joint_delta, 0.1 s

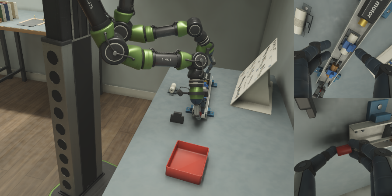R joints -43 18 67 -27 -90 -55, 488 110 45, 13 28 -95, -24 94 25, 20, tips 0 -19 145, 12 18 146, -12 18 146. L joints 25 -15 118 -9 -64 -167, 390 383 130, 0 0 -100, 79 61 0, 45, tips 0 32 146, 12 -30 147, -12 -30 147. Torso joints 794. Base. Camera 773 -929 671, -41 78 -47, 87 49 5

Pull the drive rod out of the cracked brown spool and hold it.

R557457559496512443485t500512496i500491497m500491497 L501500500500500499499t500500500i500500500m500500500 B500500500
